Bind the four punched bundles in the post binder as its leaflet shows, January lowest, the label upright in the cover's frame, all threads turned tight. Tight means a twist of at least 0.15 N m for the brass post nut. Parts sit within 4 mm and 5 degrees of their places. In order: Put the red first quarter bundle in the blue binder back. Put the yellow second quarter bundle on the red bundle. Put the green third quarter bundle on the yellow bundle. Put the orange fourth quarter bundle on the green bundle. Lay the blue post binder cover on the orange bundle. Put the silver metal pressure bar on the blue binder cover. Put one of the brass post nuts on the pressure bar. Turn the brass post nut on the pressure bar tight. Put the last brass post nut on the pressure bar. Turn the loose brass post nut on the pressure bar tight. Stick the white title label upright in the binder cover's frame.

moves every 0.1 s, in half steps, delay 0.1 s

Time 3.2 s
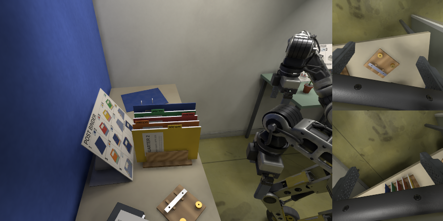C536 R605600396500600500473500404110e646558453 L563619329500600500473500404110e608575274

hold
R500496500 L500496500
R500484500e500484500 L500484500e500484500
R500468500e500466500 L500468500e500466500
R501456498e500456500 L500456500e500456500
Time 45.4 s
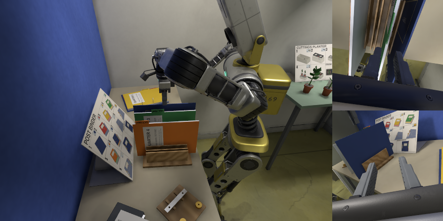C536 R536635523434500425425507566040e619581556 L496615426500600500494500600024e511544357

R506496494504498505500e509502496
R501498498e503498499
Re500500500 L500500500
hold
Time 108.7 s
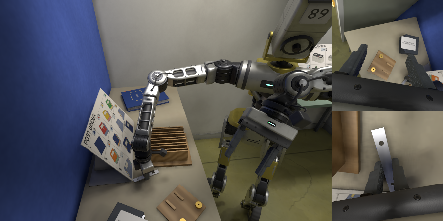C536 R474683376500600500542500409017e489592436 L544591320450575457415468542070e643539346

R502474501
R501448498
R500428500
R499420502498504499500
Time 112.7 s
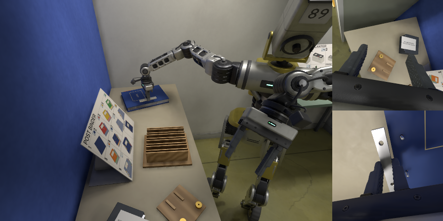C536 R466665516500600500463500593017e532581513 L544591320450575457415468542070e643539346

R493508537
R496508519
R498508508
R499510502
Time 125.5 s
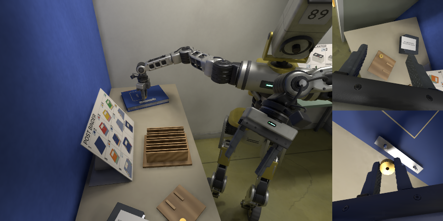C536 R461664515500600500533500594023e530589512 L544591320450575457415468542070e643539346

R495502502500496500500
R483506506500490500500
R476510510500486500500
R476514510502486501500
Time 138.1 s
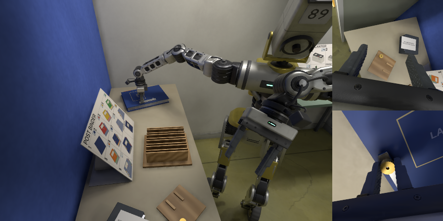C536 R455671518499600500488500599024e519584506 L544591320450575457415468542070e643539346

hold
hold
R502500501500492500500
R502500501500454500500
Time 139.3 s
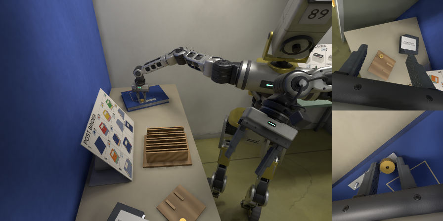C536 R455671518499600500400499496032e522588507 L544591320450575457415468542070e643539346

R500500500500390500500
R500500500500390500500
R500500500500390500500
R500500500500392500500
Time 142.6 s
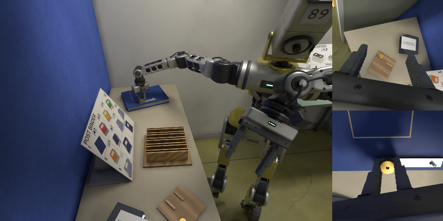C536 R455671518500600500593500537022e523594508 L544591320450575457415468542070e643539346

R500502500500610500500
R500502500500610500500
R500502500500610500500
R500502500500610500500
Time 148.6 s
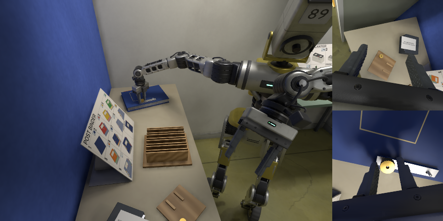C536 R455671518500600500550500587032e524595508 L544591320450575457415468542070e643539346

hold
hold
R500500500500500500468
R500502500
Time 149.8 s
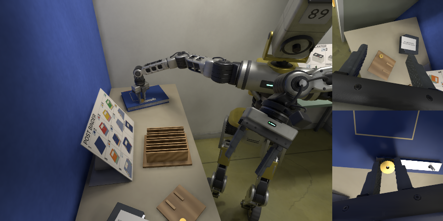C536 R455671518500600500589500546024e524595508 L544591320450575457415468542070e643539346

R500502500500610500500
R500502500500610500500
R500502500500610500500
R500502500500610500500
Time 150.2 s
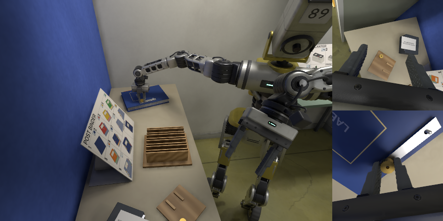C536 R455671518500600500594500466024e523593508 L544591320450575457415468542070e643539346

R500502500500610500500
R500502500500610500500
R500502500500610500500
R500502500500610500500
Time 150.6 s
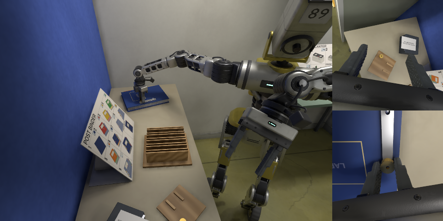C536 R455671518500600500538500407024e523593508 L544591320450575457415468542070e643539346

R500502500500610500500
R500502500500610500500
R499502502500610500500e497490498
R499502502500610500500
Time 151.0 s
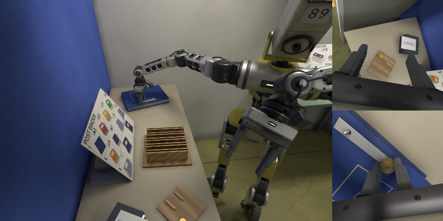C536 R455671518500600500457500410024e523591508 L544591320450575457415468542070e643539346

R499502502500610500500
R499502502500610500500
R499502502500610500500
R499500502500610500500
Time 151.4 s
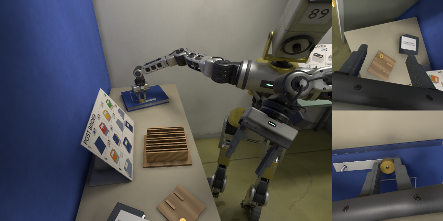C536 R455671518500600500404500471024e522590507 L544591320450575457415468542070e643539346

R499500502500610500500
R499500502500610500500
R499500502500610500500
R499500502500610500500
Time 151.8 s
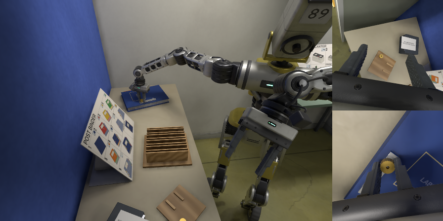C536 R455671518500600500409500542024e521588507 L544591320450575457415468542070e643539346

R499500502500610500500
R499500502500610500500
R499500502500602500500
R500500500500564500500e492490498
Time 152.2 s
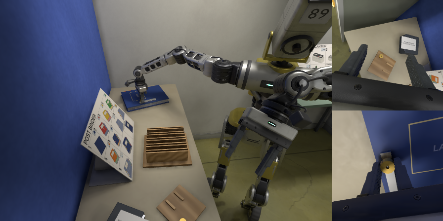C536 R455671518500600500469500595024e520586507 L544591320450575457415468542070e643539346

hold
R500500500500504500500
hold
hold
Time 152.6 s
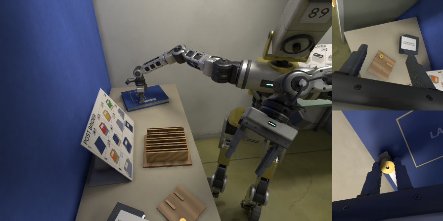C536 R455671518500600500488500599024e520585506 L544591320450575457415468542070e642538346

R500500500500500500510
R500500500500500500508
R500500500500492500500
R500498500500456500500
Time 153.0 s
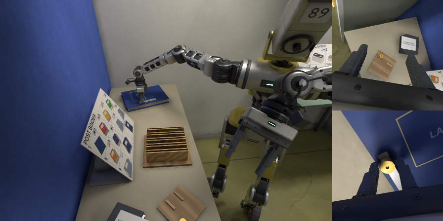C536 R455671518500600500488500599032e520585506 L544591320450575457415468542070e642538346

R500498500500418500500
R500500500500400500500
R500502500500398500500
R500500500500398500500
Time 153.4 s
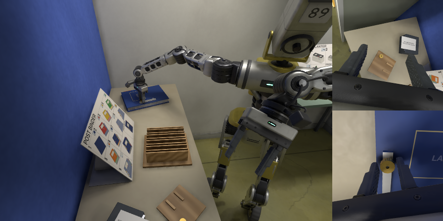C536 R455671518500600500433500574032e521586507 L544591320450575457415468542070e642538346

R500500500500398500500
R500500500500398500500
R500500500500398500500
R500500500500398500500
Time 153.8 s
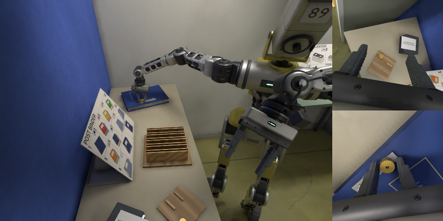C536 R455671518500600500400500506032e522588507 L544591320450575457415468542070e642538346

R500500500500396500500
R500500500500396500500
R500500500500398500500
R502500501501398498500
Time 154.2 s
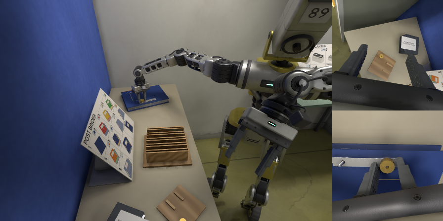C536 R455671518500600500431500427032e522591508 L544591320450575457415468542070e642538346

R500500500500398500500
R498500499500398500500
R500500500500398500500
R500500500500398500500
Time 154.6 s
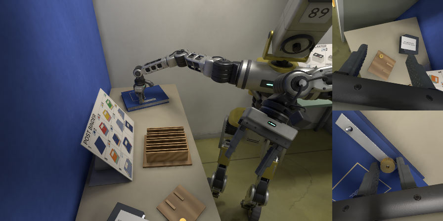C536 R455671518500600500502500400032e523592508 L544591320450575457415468542070e642538346

R500500500500398500500
R500500500500398500500
R500500500500398500500
R502500501500396500500
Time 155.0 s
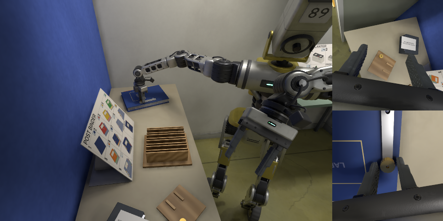C536 R455671518500600500571500430032e523593508 L544591320450575457415468542070e642538346

R500500500500396500500
R500500500500398500500
R498500499500398500500
R500500500500398500500
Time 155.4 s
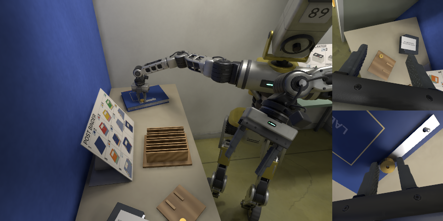C536 R455671518501600500600499490032e523594508 L544591320450575457415468542070e642538346

R500500500499404502500
R500500500499440502500
hold
hold
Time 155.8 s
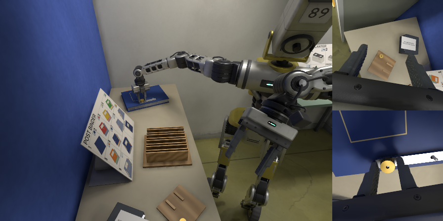C536 R455671518500600500589500545032e524594508 L544591320450575457415468542070e642538346

R500500500500500500468
R500502500
hold
hold
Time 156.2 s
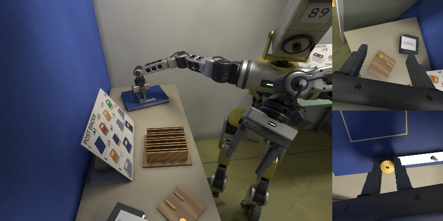C536 R455671518500600500589500545023e524594508 L544591320450575457415468542070e642538346

R499502502500508500500
R499502502500546500500
R500502500500584500500
R500502500501602498500
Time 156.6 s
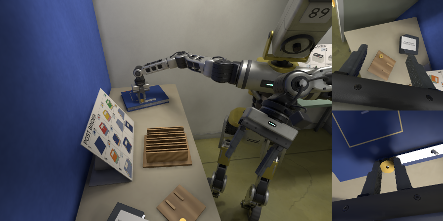C536 R455671518500600500599500513022e524594508 L544591320450575457415468542070e642538346

R500502500501606498500
R500502500500606500500
R500502500500606500500
R500502500500608500500e496490500
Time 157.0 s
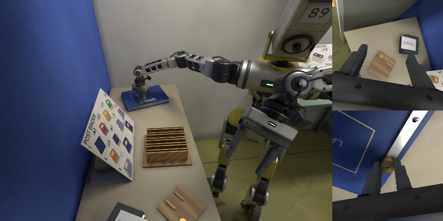C536 R455671518500600500584500446022e523594508 L544591320450575457415468542070e642538346

R500502500500608500500
R500502500500606500500
R500502500500606500500
R500502500500608500500
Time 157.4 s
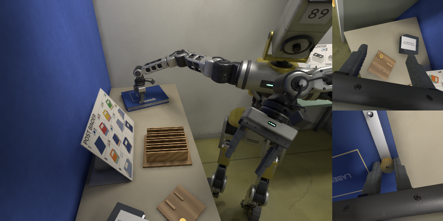C536 R455671518500600500510500401022e523592508 L544591320450575457415468542070e643539346

R500502500500608500500
R500502500498608499500
R500502500498608499500
R500502500500610500500
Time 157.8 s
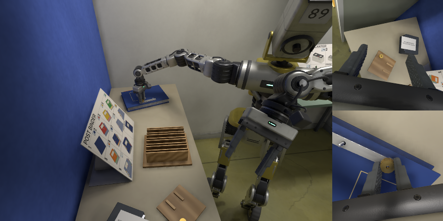C536 R455671518500600500436500423022e522591508 L544591320450575457415468542070e643539346

R500502500500610500500
R500502500500610500500
R500502500498610499500
R500502500498610499500
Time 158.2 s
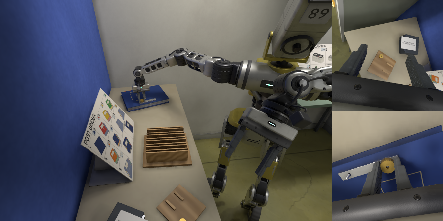C536 R455671518500600500401500483022e522590508 L544591320450575457415468542070e643539346

R499502502500610500500
R499500502500610500500
R498500499500602500500
R498500499500564500500
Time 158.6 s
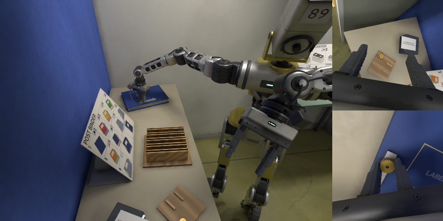C536 R455671518500600500425500566023e521588507 L544591320450575457415468542070e643539346

R498500499500524500500
R499500502500508500500
hold
R500500500500504500513
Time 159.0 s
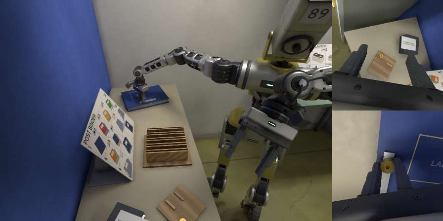C536 R455671518500600500432500573023e521588507 L544591320450575457415468542070e643539346

hold
hold
R500500500500500500500
R500498500
R500490500
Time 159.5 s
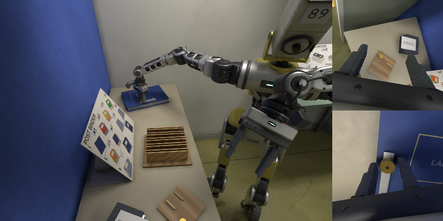C536 R455671518500600500433500574036e521588507 L544591320450575457415468542070e643539346

R500480500500498500500
R499466490500488500500
R498458476500474500500
R496466447500448500500
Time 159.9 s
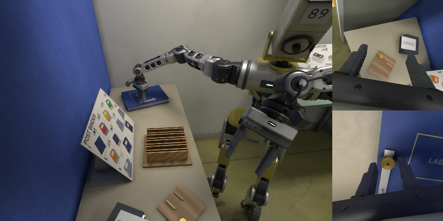C536 R455666517500600500430500571036e522585508 L544591320450575457415468542070e643539346

R494478421499424502500
R492490401499414502500
R491498389499414502500
R493502383500416500500
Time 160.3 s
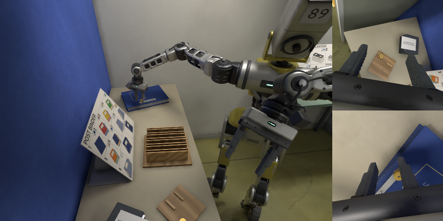C536 R454661498499600499402499520036e521581507 L544591320450575457415468542070e643539346

R494506384500420500500
R497508383498424499500
R500508383497428501500
R500508383499430502500
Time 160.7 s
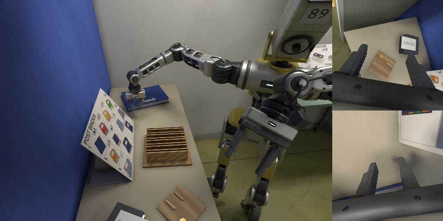C536 R453662475500600499406499467036e515581502 L544591320450575457415468542070e642539346

R501510384499430502500
R504510383499432502500
R506508384501434503500
R509508383501434503500
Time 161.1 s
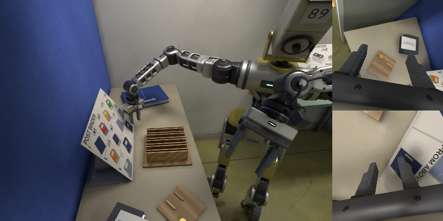C536 R454664446499600498441498419036e503583490 L544591320450575457415468542070e643539346

R513508383501434503500
R515506384501436503500
R517506385502436501500
R519506385502436501500
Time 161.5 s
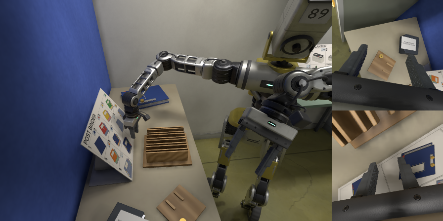C536 R457666420498600498488498401036e494586475 L544591320450575457415468542070e643539346

R524506385499438502500
R531504389501438503500
R534504391501438503500e479508415
R539504391502440501500
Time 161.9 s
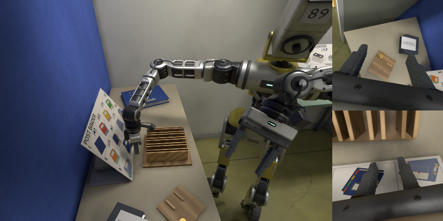C536 R462667398498600499530499405036e490589462 L544591320450575457415468542070e643539346

R545500392502442501500
R554502397503442499500
R557500399501440498500
R563500400501442498500
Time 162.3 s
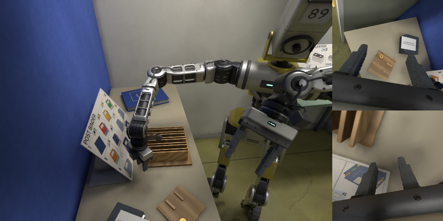C536 R474667372498600500573501432036e489592437 L544591320450575456415468542070e643539346

R566500404501442498500
R569498406501442498500e523502407
R571498407500444500500
R574496409500446500500
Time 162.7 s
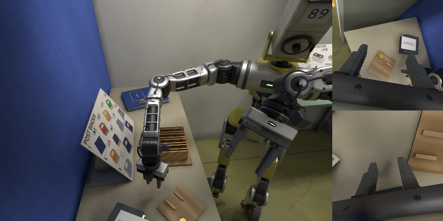C536 R488667351500600500596500471036e494593417 L544591320450575456415468542070e642539346

R577498413500446500500
R576498414500448500500
R572496421500452500500
R553496443498464499500
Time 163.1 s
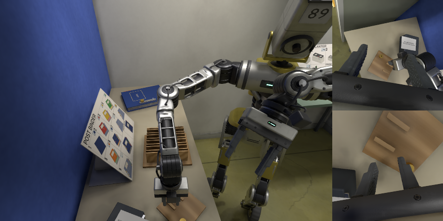C536 R505667331500600501599500511036e505595399 L544591320450575457415468542070e642539346

R534498464498476499500e528496467
R514500483
R504498493
R500500500500500500500
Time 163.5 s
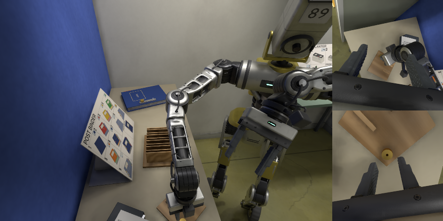C536 R512666325500600500597500526036e509595395 L544591320450575457415468542070e642538346

hold
R499502502
R499512502
R499524502
R500542500499500502500
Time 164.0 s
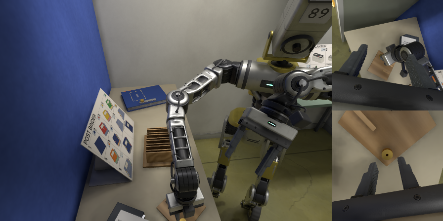C536 R512668325500600500597500526036e509596395 L544591320450575457415468542070e642539346

R498554499
R499552502
R500542500
R500528500
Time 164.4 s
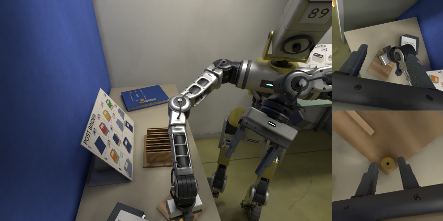C536 R512679325500600500597500526036e512602393 L544591320450575457415468542070e642539346

R500516500
R500508500
hold
hold
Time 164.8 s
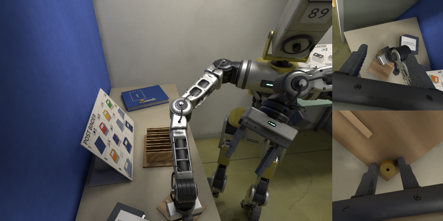C536 R512681325500600500597500526036e512603393 L544591320450575457415468542070e642538346

R500504500500500500464
hold
R500506500
hold
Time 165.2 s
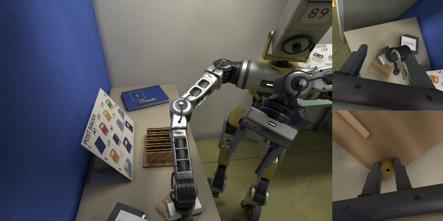C536 R512681325500600500597500526022e512603393 L544591320450575457415468542070e642539346

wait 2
R500496500
R499486502
R491466508498496499500
R480452519498488499500
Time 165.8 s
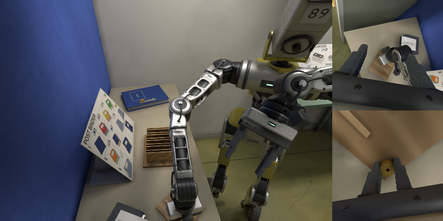C536 R512679325500600500597500526022e512603394 L544591320450575457415468542070e642539346

R459452536497480498500e452466549
R439460555495472497500e443468564
R427468569495470497500
R423476576495470497500
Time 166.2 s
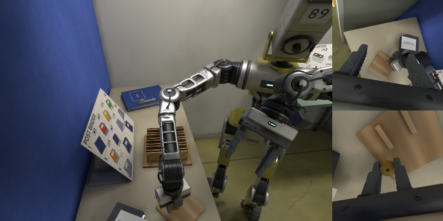C536 R499669337502600496589500545022e498595409 L544591320450575457415468542070e643539346

R422484580496474500500
R425488584496476500500
R428490586496478500500
R429492589496480502500e480486585
